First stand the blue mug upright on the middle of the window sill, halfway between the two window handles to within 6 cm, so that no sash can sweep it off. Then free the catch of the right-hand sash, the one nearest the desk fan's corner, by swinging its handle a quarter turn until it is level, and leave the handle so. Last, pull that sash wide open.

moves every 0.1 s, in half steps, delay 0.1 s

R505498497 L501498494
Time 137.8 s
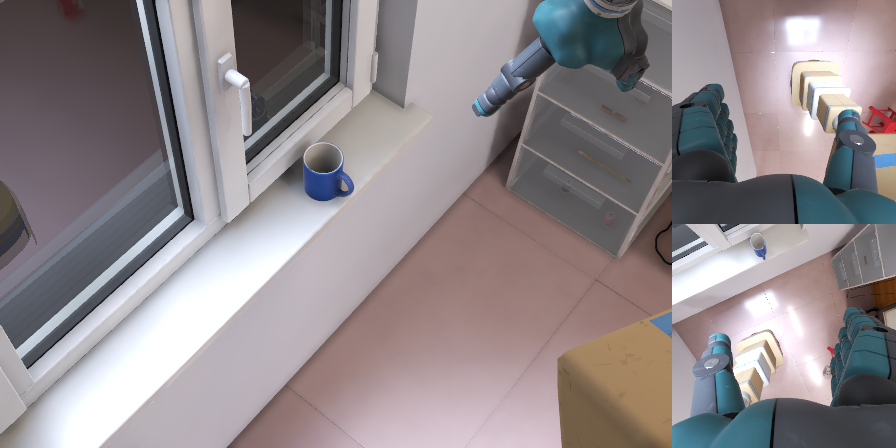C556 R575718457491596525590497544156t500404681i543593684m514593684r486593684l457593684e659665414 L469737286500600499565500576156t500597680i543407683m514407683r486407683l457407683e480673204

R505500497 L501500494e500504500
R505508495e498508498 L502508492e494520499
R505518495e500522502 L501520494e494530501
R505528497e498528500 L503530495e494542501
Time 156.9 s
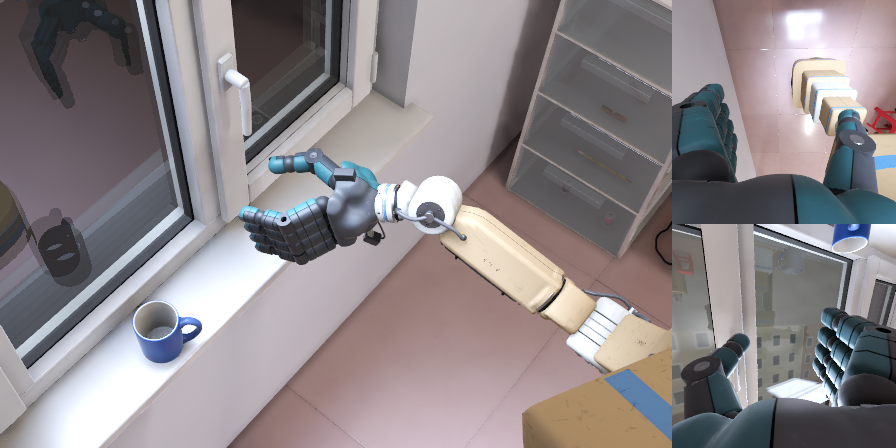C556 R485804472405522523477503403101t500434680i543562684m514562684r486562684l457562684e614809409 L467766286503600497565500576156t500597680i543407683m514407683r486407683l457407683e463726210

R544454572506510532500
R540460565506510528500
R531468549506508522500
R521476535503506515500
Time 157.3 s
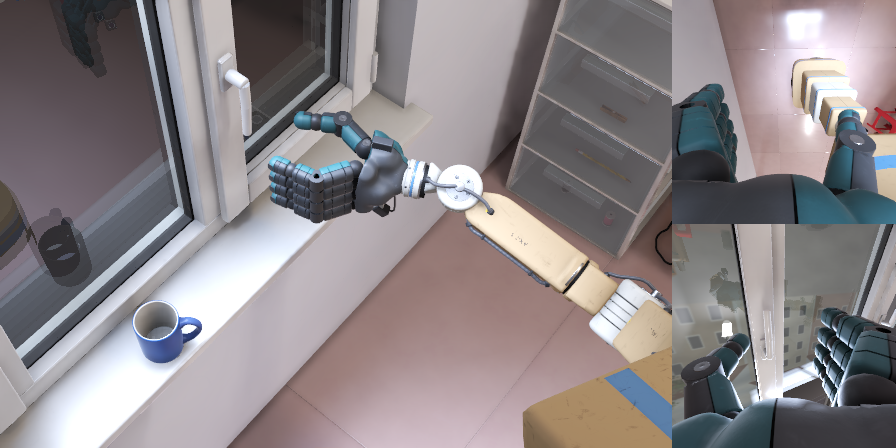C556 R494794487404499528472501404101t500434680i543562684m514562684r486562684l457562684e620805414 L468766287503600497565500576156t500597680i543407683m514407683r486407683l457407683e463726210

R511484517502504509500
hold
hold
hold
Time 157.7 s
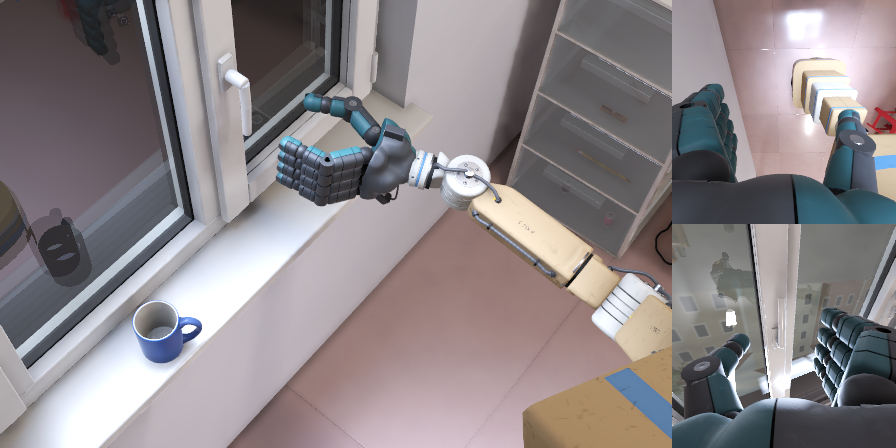C556 R497791492405492530470500405101t500434680i543562684m514562684r486562684l457562684e621804415 L468766287503600497565500576156t500597680i543407683m514407683r486407683l457407683e463726210

hold
hold
R500498500
hold
hold
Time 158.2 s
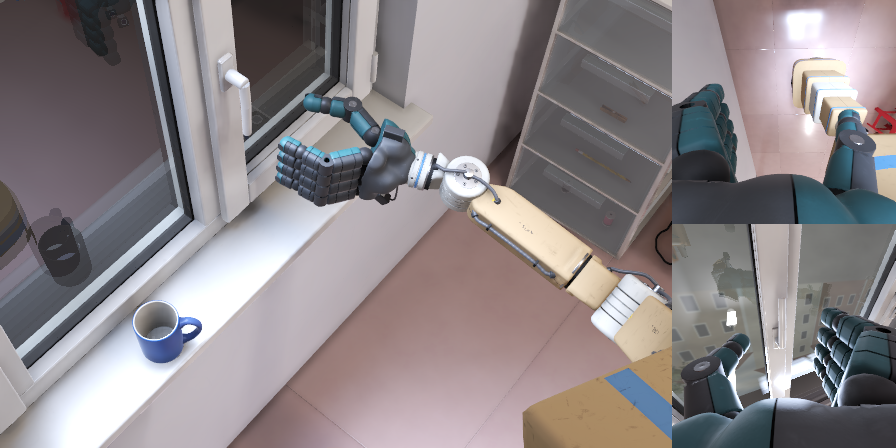C556 R496791492405491531469500405101t500434680i543562684m514562684r486562684l457562684e621804415 L468766287503600497565500576156t500597680i543407683m514407683r486407683l457407683e463726210

hold
R489496506t500503500i500497500m500497500r500497500l500497500
R471496512t500509500i500491500m500491500r500491500l500491500
R454496517t500512500i500488500m500488500r500488500l500488500
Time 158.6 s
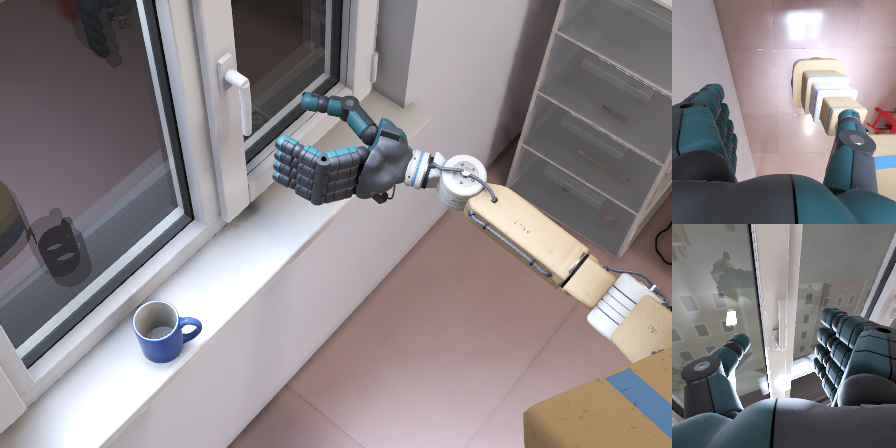C556 R495791493405491531469501405100t500435680i543561684m514561684r486561684l457561684e619804415 L468766286502600497565500576156t500597680i543407683m514407683r486407683l457407683e463725210

R447496520t500512500i500488500m500488500r500488500l500488500
R450494516t500512500i500488500m500488500r500488500l500488500
R456494513t500512500i500488500m500488500r500488500l500488500
R463494513t500512500i500488500m500488500r500488500l500488500
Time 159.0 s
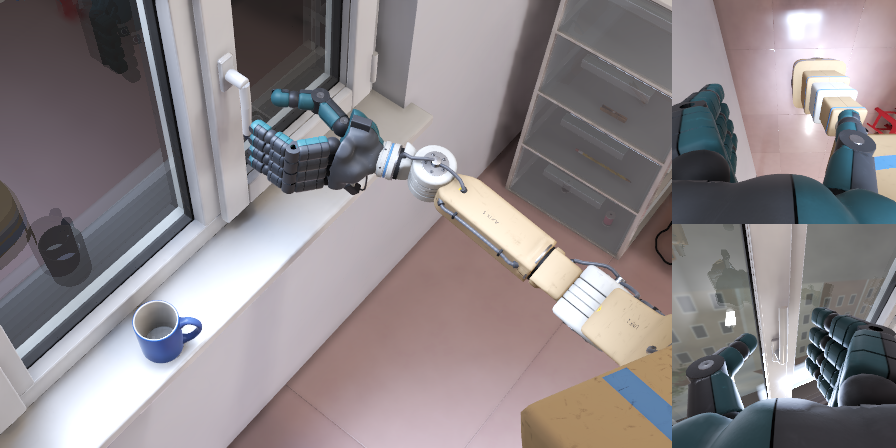C556 R483791497405491530469501405073t500447681i543547684m514547684r486547684l457547684e606802417 L467766287503600497565500576156t500597680i543407683m514407683r486407683l457407683e463726210

R465492511t500512500i500488500m500488500r500488500l500488500
R469492510t500512500i500488500m500488500r500488500l500488500
R476494507t500512500i500488500m500488500r500488500l500488500
R489496504t500513500i500488500m500488500r500488500l500488500
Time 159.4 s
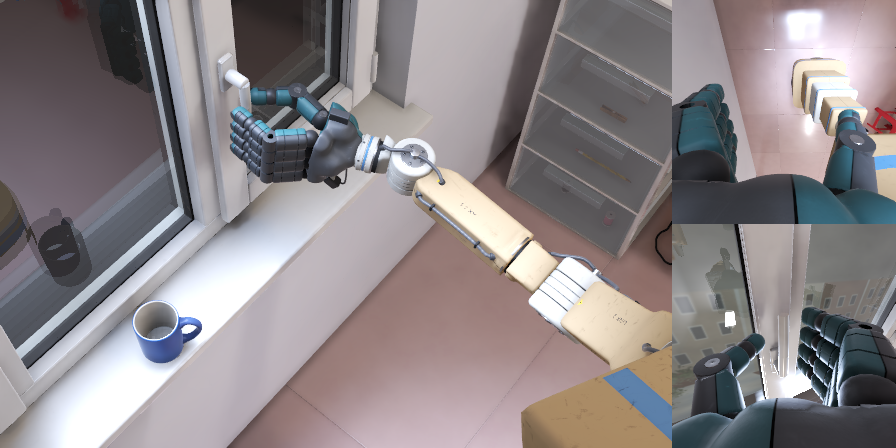C556 R475790500405491530469500405048t500459681i543533684m514533684r486533684l457533684e597799419 L468766287502600497565500576156t500597680i543407683m514407683r486407683l457407683e463725210

R500496500t500513500i500488500m500488500r500488500l500488500
Rt500513500i500487500m500487500r500487500l500487500
Rt500513500i500494500m500494500r500494500l500494500
Rt500513500i500494500m500494500r500494500l500494500
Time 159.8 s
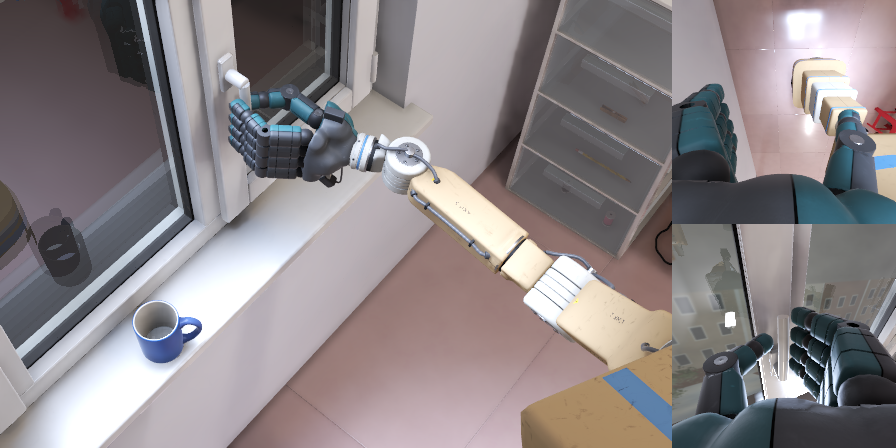C556 R474790500405491531469500405021t500472681i543518684m514518684r486518684l457518684e595799419 L468766287503600497565500576156t500597680i543407683m514407683r486407683l457407683e463725210

Rt500502498i500499499m500499499r500499499l500499499
Rt500506496i500496498m500496498r500496498l500496498
Rt500513493i500494497m500494497r500493497l500493497
Rt500519491i500491496m500491496r500492496l500491496
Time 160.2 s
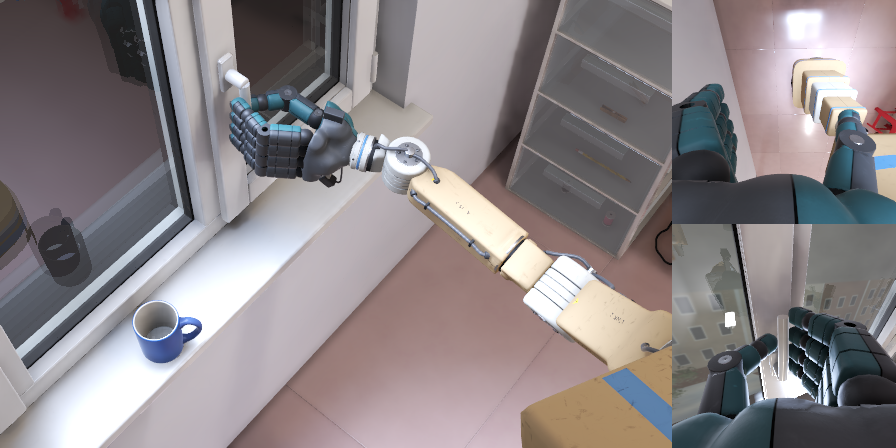C556 R474790500405491531469501405012t500478679i543516683m514516683r486516683l457516683e595799419 L467766287503600497565500576156t500597680i543407683m514407683r486407683l457407683e463725210

Rt500517492i500492497m500492497r500492497l500492497
Rt500517493i500491497m500491497r500491497l500491497
R507496504503500496500
R511496506508500491500
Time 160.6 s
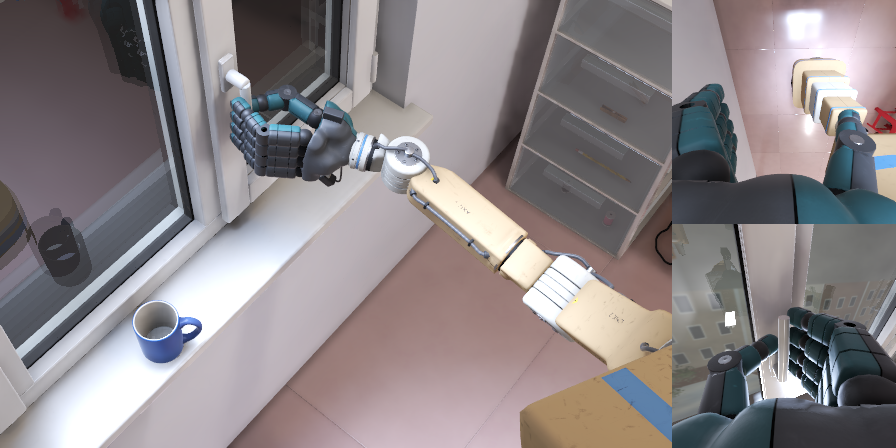C556 R474790500405492530469502405009t500480678i543515682m514515682r486515682l457515682e595799419 L467766287503600497565500576156t500597680i543407683m514407683r486407683l457407683e463725210

R516496513515500487500
R523494519522502480500
R528492524530502475500
R533490527534502474500
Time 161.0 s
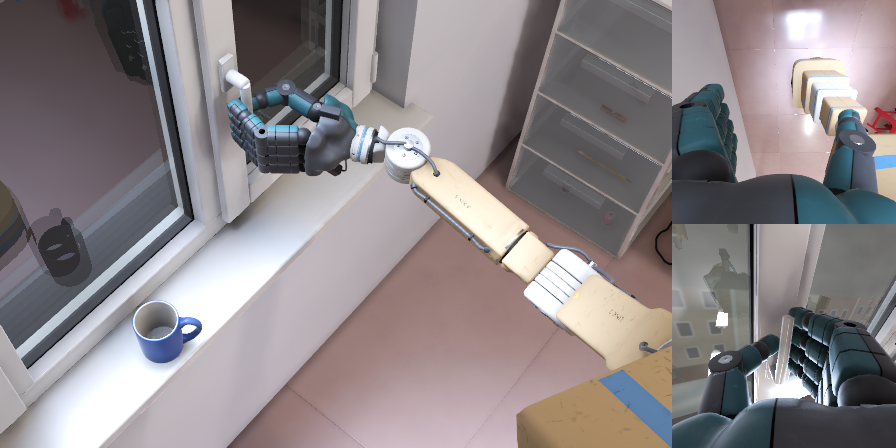C556 R474790501404498529471516406009t500481678i543517684m514517684r486517684l457517684e596797421 L467767286503600497564500576156t500597680i543407683m514407683r486407683l457407683e463725210

R533488529536502473500 L507496497
R533486529536502473500
R533482527539502471500
R530480525539502471500
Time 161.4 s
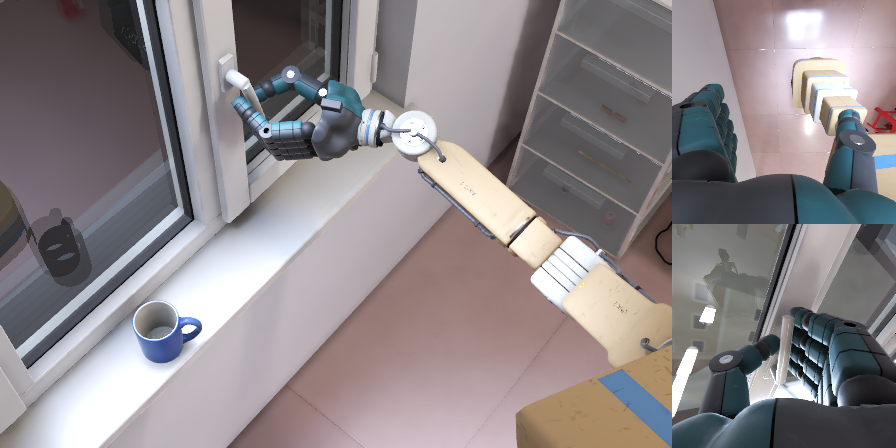C556 R477788505405508530476538411008t500482678i543517684m514517684r486517684l457517684e598793425 L467766286503600497565500576156t500597680i543407683m514407683r486407683l457407683e463725210

R530478525539502471500
R528476522538502473500
R529474520539502471500 L505496495
R527472520539500471500
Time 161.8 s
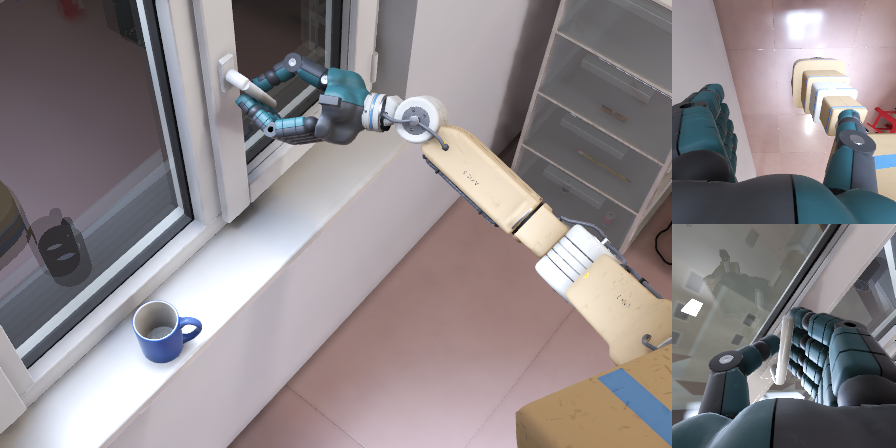C556 R480786508407517532483557420009t500482678i543517684m514517684r486517684l457517684e600790427 L467766286503600497565500576156t500597680i543407683m514407683r486407683l457407683e464724210

R527470520539500471500
R525466517541500472500
R523466515541500472500
R522464513541500472500
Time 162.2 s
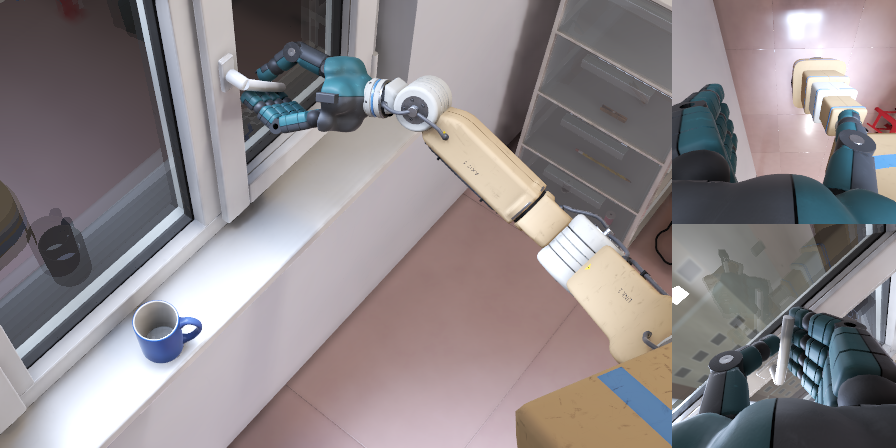C556 R482783511411527537496576436009t500482678i543517684m514517684r486517684l457517684e600787430 L467766287503600497565500576156t500597680i543407683m514407683r486407683l457407683e464724209

R520462512541500472500
R518460510541500472500
R517460508541500472500
R515458505541498472500
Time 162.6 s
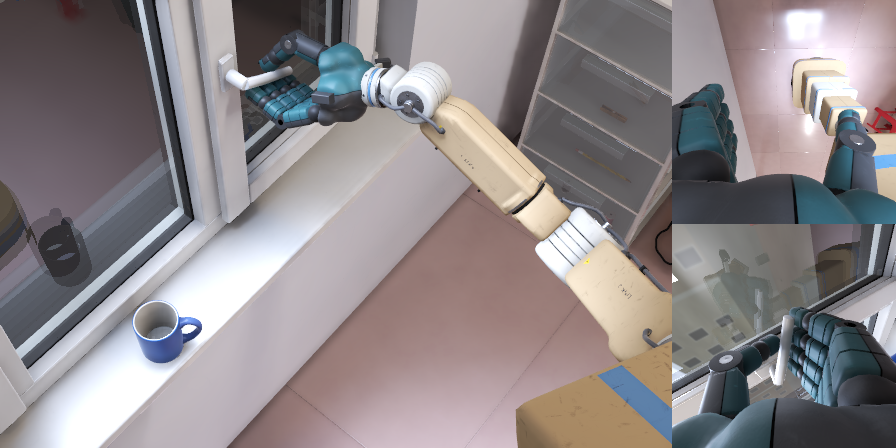C556 R484779513417534544511588453009t500482678i543517684m514517684r486517684l457517684e599785431 L467766287503600497565500576156t500597680i543407683m514407683r486407683l457407683e464723209

R514456503541498470500
R510456500541500470500
R506456499541500472500
R502454500538498475500
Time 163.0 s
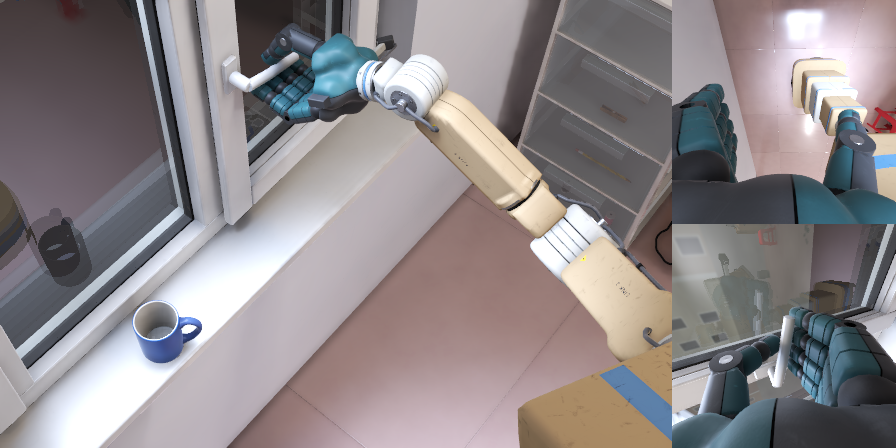C556 R486775513424539552527592472008t500483677i543517684m514517684r486517684l457517684e597784432 L468766287503600497565501576156t500597680i543407683m514407683r486407683l457407683e464723209

R500454498533496480500
R501456494526498485500
R502456492t500505498
R502464490512498492500
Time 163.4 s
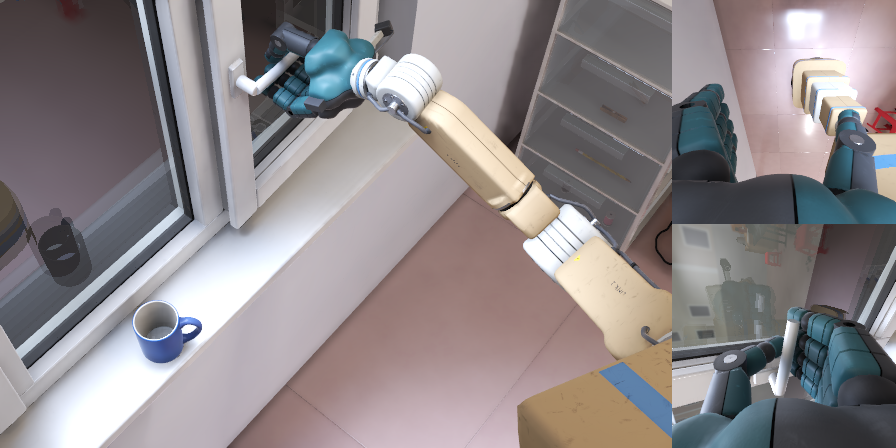C556 R486771514428539558538591486000t500491674i543515683m514515683r486515683l457515683e594783431 L468766288503600497565501576156t500597680i543407683m514407683r486407683l457407683e464723209

R502472490
hold
hold
R507476487505496497500
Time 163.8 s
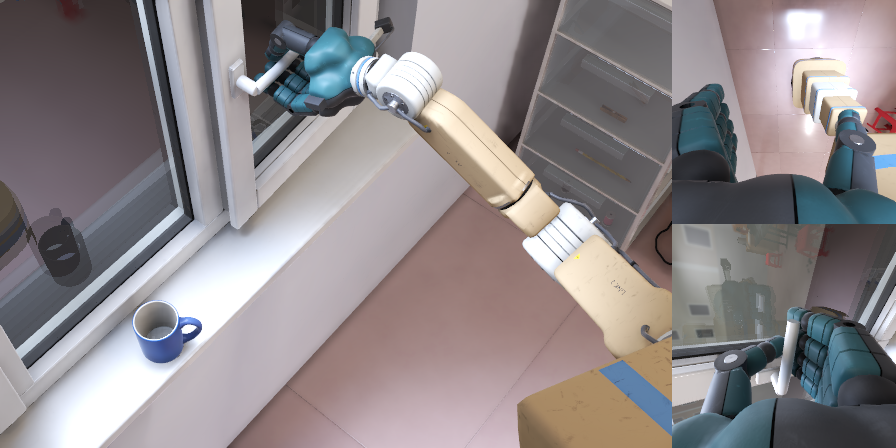C556 R486770514428539558538591487000t500492674i543515683m514515683r486515683l457515683e594783431 L468766288502600497565501576156t500597680i543407683m514407683r486407683l457407683e465723209

R514480482502492498500
R522482480500490500500
R529488477497490504500
R535492477493488505500
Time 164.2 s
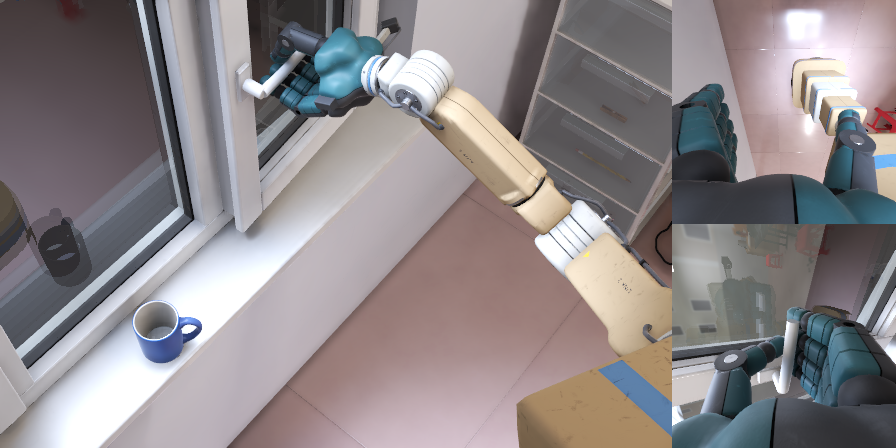C556 R489770513424538553536592486000t500492674i543514683m514514683r486514683l457514683e598783432 L468766288503600497565501576156t500597680i543407683m514407683r486407683l457407683e465722209

R542498474489484504500t500503498i500493497m500493497
R557502471491480504500t500505499i500492498m500492498r500491498l500491498
R572504466493474503500r500493498
R587502465494470499500i500494499l500494499
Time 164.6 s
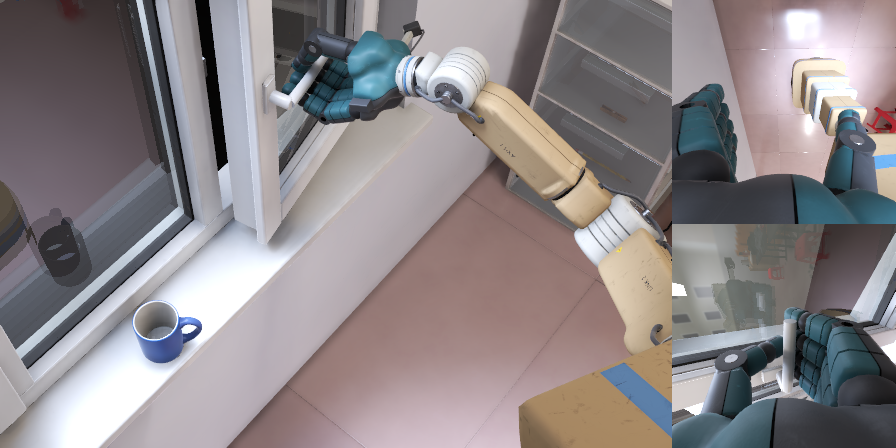C556 R497770508417536542533593484000t500492674i543511682m514511682r486511682l457511682e613781434 L468766287503600497565500576156t500597680i543407683m514407683r486407683l457407683e464723209

R596502469495468497500m500495499r500495499 L503498486
R599502476496468497500t500502499i500497499m500497499r500496499l500496499
R598502481498468498500t500499501i500498500m500496499r500498500l500497500
R596500489496468497500t500496502i500500501m500498500r500499500l500499500
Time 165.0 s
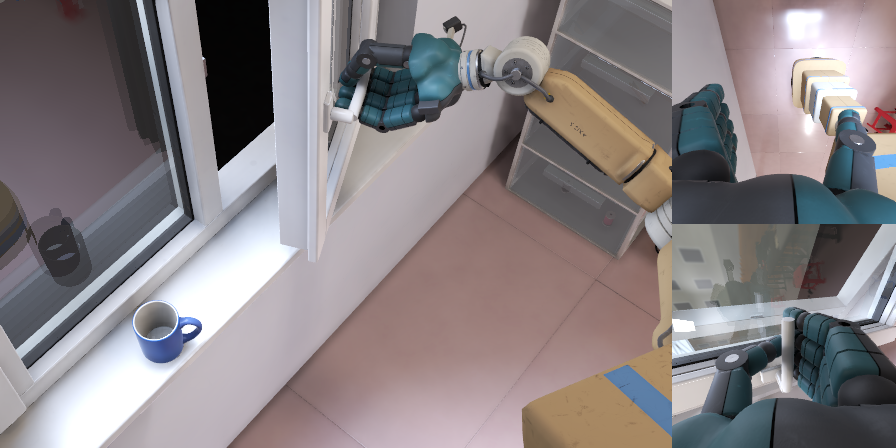C556 R515771502410537522536593491000t500492675i543509682m514509682r486509682l457509682e635771435 L468766287503600497565500576156t500597680i543407683m514407683r486407683l457407683e464723209

R595500495496468499500t500495503i500499500m500499500l500501501
R590500500498470500500t500495503i500499500m500499500r500499500
R585498503498470500500t500494503i500499500m500499500r500499500l500499500
R575498503498474500500t500495502
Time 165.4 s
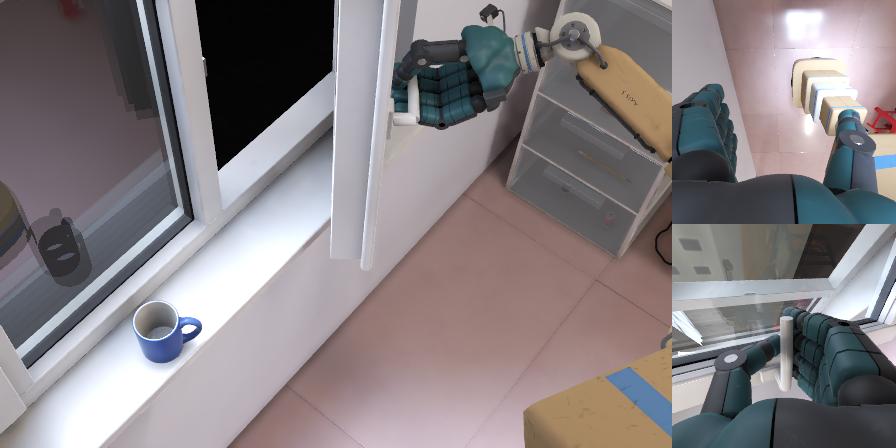C556 R537771501407538499538593500000t500488678i543509683m514509683r486509683l457509683e646761434 L468766287503600497565500576156t500597680i543407683m514407683r486407683l457407683e464724209

R560506504498478502500t500496502i500504500m500505500r500505500l500505500
R548506504498482500500t500497502r500506500l500506500
R540502504496484499500r500505500
R532502503498488498500m500502500r500502500l500502500
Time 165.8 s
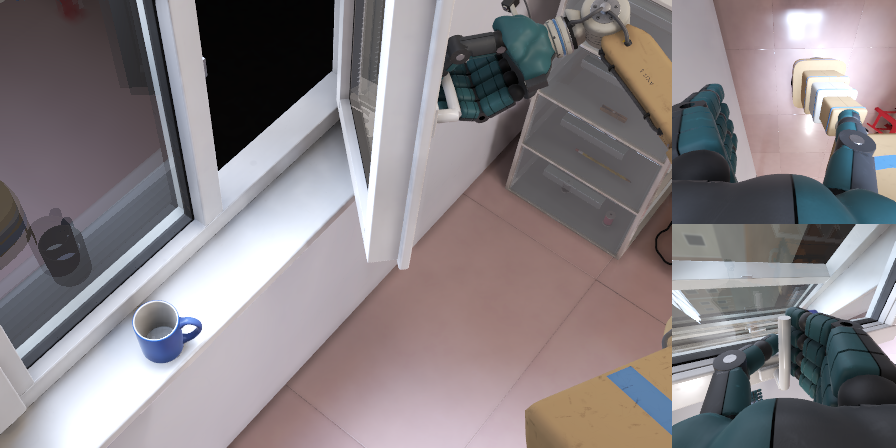C556 R550771503408537484537593505003t500484680i543513683m514513683r486513683l457513683e643759436 L468766287502600497565501576156t500597680i543407683m514407683r486407683l457407683e464724209

R522504501498492498500
R513502497498494498500
R507500495 L502498492
Rt500502499
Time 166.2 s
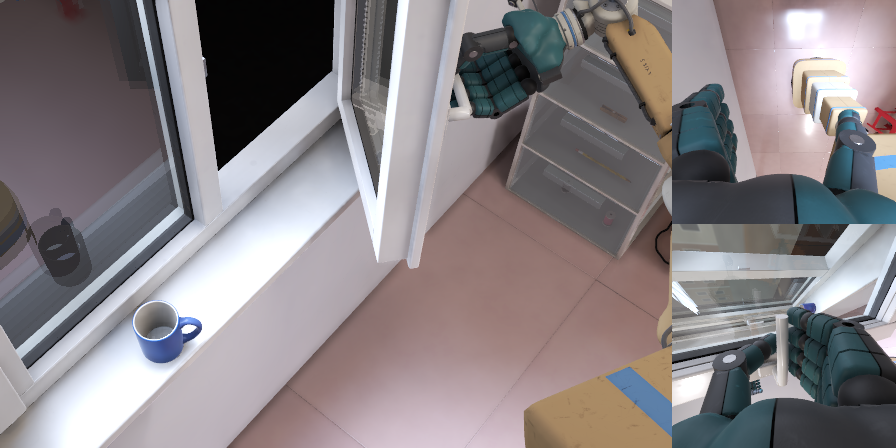C556 R554772504410537479537593507006t500482681i543514683m514514683r486514683l457514683e638758438 L468766287503600497565501576156t500597680i543407683m514407683r486407683l457407683e464724209

hold
Rt500498499i500503500m500503500r500503500l500503500
R507496497t500492499i500509500m500509500r500509500l500509500
R513492499t500484499i500514500m500514500r500514500l500514500
R520488500t500477499i500516500m500516500r500516500l500516500
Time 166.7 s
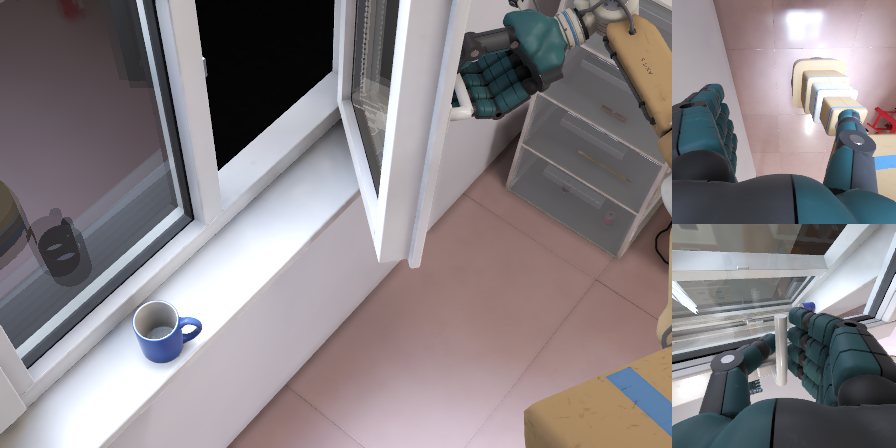C556 R555772504410538479537593506014t500478680i543519683m514519683r486519683l457519683e637758439 L468766287502600497565501576156t500597680i543407683m514407683r486407683l457407683e464725210

R530484502t500475499i500517500m500517500r500517500l500517500
R542478505t500485500
R553476503500502502500t500494500i500508500m500508500r500508500l500508500
R556492487497506505500
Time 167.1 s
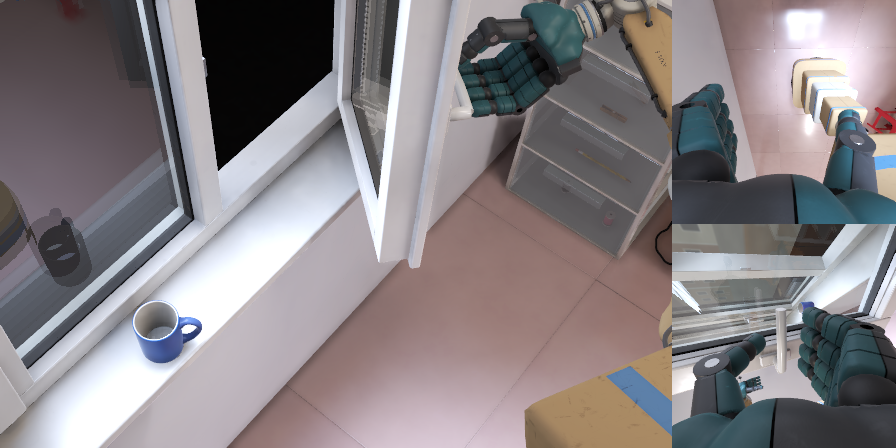C556 R561769506410537479537593506051t500459680i543535683m514535683r486535683l457535683e639755439 L468766287502600497565501576156t500597680i543407683m514407683r486407683l457407683e464725210

R552512466494510509500
R537530450493512513500 L502498492
R520538443491512514500
R511544439491512514500
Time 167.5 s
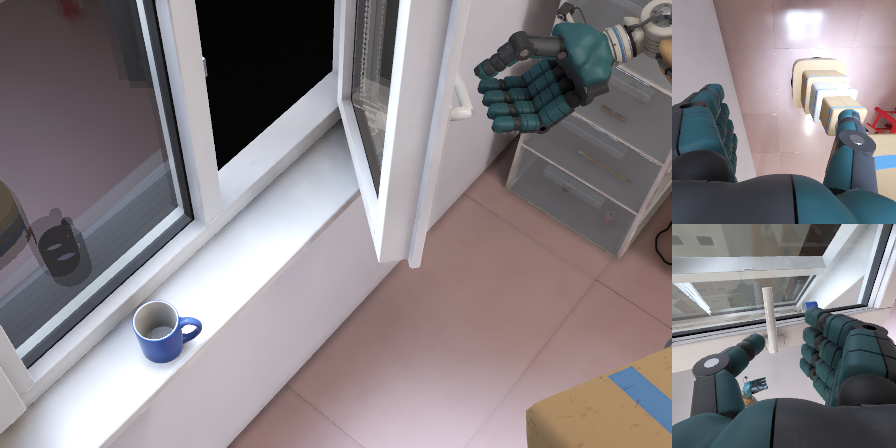C556 R572773499406530485531595500055t500458680i543539683m514539683r486539683l457539683e656752431 L468766287503600497565500576156t500597680i543407683m514407683r486407683l457407683e463725210

R509546435491514514500
R511552429489514516500
R514558423487516516500 L502498492
R515564417486518518500
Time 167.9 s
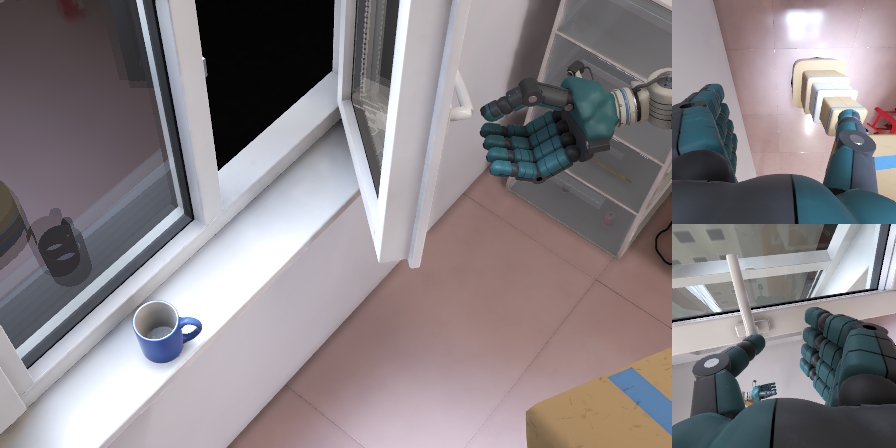C556 R573783488402520492521597491055t500458680i543539683m514539683r486539683l457539683e671747421 L468766287503600497565500576156t500597680i543407683m514407683r486407683l457407683e463726210

R514566413488520518500
R510566412488520520500
R497566416486520520500
R476566419484522519500
